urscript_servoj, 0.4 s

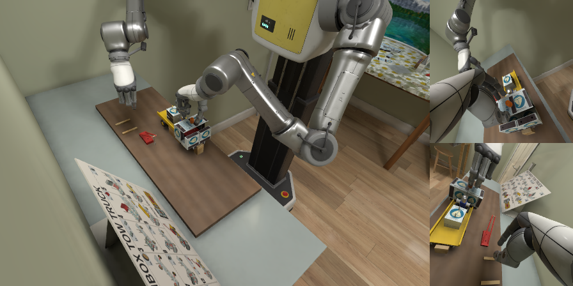R joints 66 66 -84 111 87 -33 -12, 606 -197 986, -1 0 -100, 38 93 0, 5, tips 16 33 134, 17 63 135, 6 47 80, -11 43 71. L joints 30 21 -35 126 53 -91 -10, 494 3 1014, 2 -2 -100, -18 98 -2, 37, tips 14 -26 134, 26 -79 136, 7 -78 136, -11 -43 69. Torso joints 845. Base. Camera 879 523 1535, -49 -51 -70, -77 64 7
servoj([1.1557, 1.1462, -1.4594, 1.9411, 1.5208, -0.5815, -0.2056]) # right
rq_move(242) # right
set_thumb([0.016, 0.033, 0.134]) # right
set_index([0.017, 0.063, 0.135]) # right
set_middle([0.006, 0.047, 0.080]) # right
set_ring([-0.011, 0.043, 0.071]) # right
servoj([0.5306, 0.3701, -0.6143, 2.1908, 0.9256, -1.5829, -0.1726]) # left
rq_move(165) # left
set_thumb([0.014, -0.026, 0.134]) # left
set_index([0.026, -0.079, 0.136]) # left
set_middle([0.007, -0.078, 0.136]) # left
set_ring([-0.011, -0.043, 0.069]) # left
set_torso([0.845])
set_base([0.000, 0.000, 0.0000])

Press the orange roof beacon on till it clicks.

servoj([1.1634, 1.1458, -1.4381, 2.1067, 1.2735, -0.6071, 0.1160]) # right
rq_move(255) # right
set_thumb([0.016, 0.036, 0.133]) # right
set_index([0.018, 0.061, 0.134]) # right
servoj([0.6312, 0.4375, -0.4864, 2.0721, 1.0959, -1.6022, -0.2550]) # left
rq_move(104) # left
set_thumb([0.012, -0.013, 0.134]) # left
set_index([0.026, -0.090, 0.136]) # left
set_middle([0.007, -0.090, 0.136]) # left
set_ring([-0.011, -0.043, 0.071]) # left
